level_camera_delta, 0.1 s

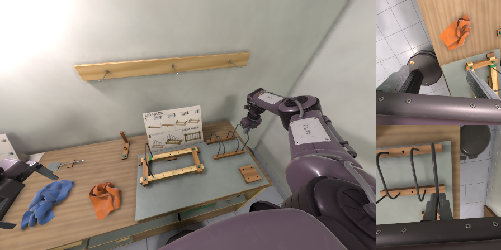R 389 624 563, 0 100 0, 97 0 23, 5. L -435 393 104, 0 100 0, 17 0 99, 110. Base. Camera 823, 0 70 71, 100 0 0

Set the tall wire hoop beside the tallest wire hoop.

R500495500500500500495 L500500500 B500500500
